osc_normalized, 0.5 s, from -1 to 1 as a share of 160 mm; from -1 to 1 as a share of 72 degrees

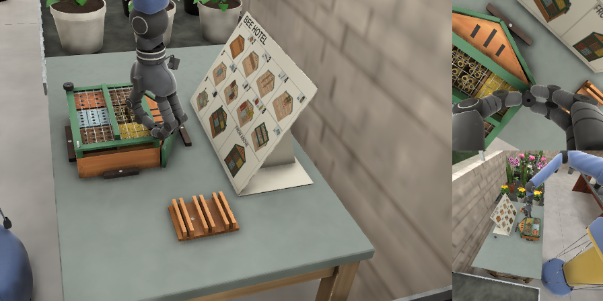R 602 -523 102, 3 -3 -100, 44 -90 4, 11, tips 0 -19 158, 15 14 159, -15 15 160. Base. Camera 282 -1409 754, 40 69 -60, 89 -45 7

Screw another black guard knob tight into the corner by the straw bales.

[0.004, -0.001, -0.005, 0.000, 0.000, 0.000, 1.00, 0.000, 0.009, -0.004, 0.000, -0.006, 0.000, 0.000, 0.000, 0.000, 0.000, 0.000, 0.000]
